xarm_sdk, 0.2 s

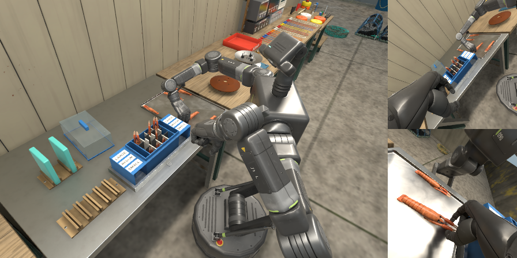R 390 -213 884, 1 1 -100, -84 54 -1, 11, tips 15 29 125, 15 65 126, 6 44 71, -10 40 63, -21 39 57. L 262 302 1236, 0 0 -100, -65 76 0, 9, tips 15 -30 124, 16 -65 126, 6 -43 74, -10 -40 66, -21 -40 59. Base. Camera 300 783 1753, 2 -73 -68, -99 -9 7
right.set_servo_cartesian([389.9, -212.7, 883.6, -179.7, 1.0, -122.5])
right.set_gripper_position(95)
right.move_thumb(14.8, 29.0, 124.7)
right.move_index(14.8, 65.4, 126.0)
right.move_middle(6.5, 44.1, 70.8)
right.move_ring(-9.9, 39.8, 63.1)
right.move_little(-21.4, 39.2, 56.6)
left.set_servo_cartesian([261.7, 302.3, 1235.9, 180.0, -0.2, -139.8])
left.set_gripper_position(83)
left.move_thumb(14.9, -29.6, 124.3)
left.move_index(15.5, -64.6, 125.8)
left.move_middle(6.4, -43.3, 74.3)
left.move_ring(-9.7, -39.9, 66.0)
left.move_little(-21.4, -39.5, 59.1)
base.move(0.0, 0.0, 0.0)

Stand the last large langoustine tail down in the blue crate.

right.set_servo_cartesian([382.3, -224.8, 928.0, -180.0, 5.0, -122.5])
right.set_gripper_position(0)
right.move_thumb(15.6, 37.8, 122.9)
right.move_index(15.9, 57.3, 123.5)
right.move_middle(6.4, 44.1, 68.5)
right.move_ring(-10.0, 39.8, 60.7)
right.move_little(-20.4, 40.2, 55.1)
left.set_servo_cartesian([261.4, 302.3, 1236.0, 180.0, -0.1, -139.8])
left.set_gripper_position(84)
left.move_thumb(14.8, -29.6, 124.3)
left.move_index(16.1, -64.8, 125.8)
left.move_middle(6.3, -43.3, 74.5)
left.move_ring(-9.8, -40.6, 65.5)
left.move_little(-21.2, -39.5, 58.5)
base.move(0.0, -0.1, 0.0)
